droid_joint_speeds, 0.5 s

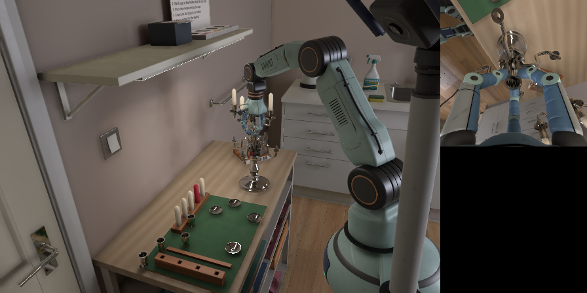R joints 39 28 82 5 65 14, 440 -344 254, 3 0 -100, 58 -82 2, 21, tips 0 -19 145, 16 7 145, -16 11 145. Torso joints 309. Base. Camera 82 816 775, 37 -82 -43, -92 -39 -4

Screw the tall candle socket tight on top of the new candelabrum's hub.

[0.00, 0.00, -0.01, 0.00, 0.01, 0.02, 0.82, 0.000, -0.045, 0.021, 0.061, 0.013, 0.032, -0.046, 0.052, 0.036, 0.000, 0.000, 0.000, 0.000]
